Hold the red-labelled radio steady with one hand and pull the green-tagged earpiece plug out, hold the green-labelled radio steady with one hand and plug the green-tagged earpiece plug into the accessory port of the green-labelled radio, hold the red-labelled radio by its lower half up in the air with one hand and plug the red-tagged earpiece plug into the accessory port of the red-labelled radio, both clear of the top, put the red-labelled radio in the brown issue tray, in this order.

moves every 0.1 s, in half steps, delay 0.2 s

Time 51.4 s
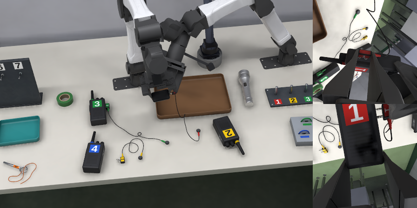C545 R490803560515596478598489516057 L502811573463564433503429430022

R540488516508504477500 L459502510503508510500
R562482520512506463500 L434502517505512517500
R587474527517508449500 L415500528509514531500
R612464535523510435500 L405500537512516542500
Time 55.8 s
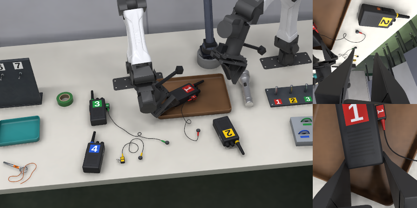C545 R501843596539587531558503419058 L550806578466585460539474412034

R501516498
hold
hold
R496496495497500503517
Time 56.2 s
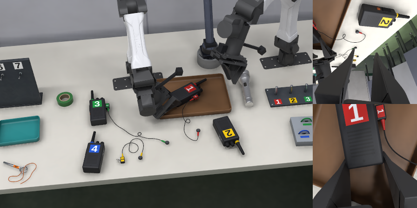C545 R502844597543584532557503418057 L550806578467585460539474412034

R496484495499500502500
R495470495
R493462496
R493440496494502502500
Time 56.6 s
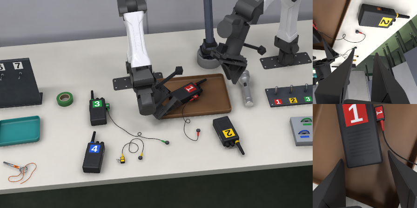C545 R502840596543584532556503417074 L550806578467585460539474412034

R493418496488506503500
R498400499473512506500
R504396501461520509500
R505412503462520507500
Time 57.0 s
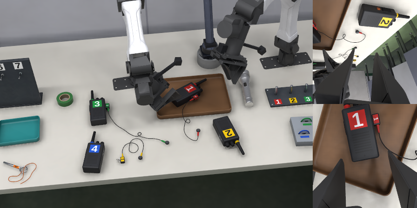C545 R501827595543587523553496416074 L550806578467585460539474412034

R503438503473516506500
R501466504485508504500
R499486502
hold
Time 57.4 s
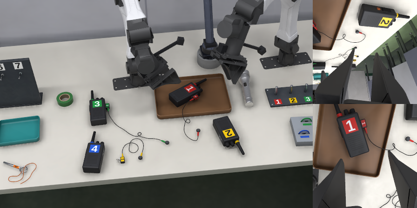C545 R502814595541591500545480413074 L550806578467585460539474412034

R498498501500502500500
hold
hold
hold
hold
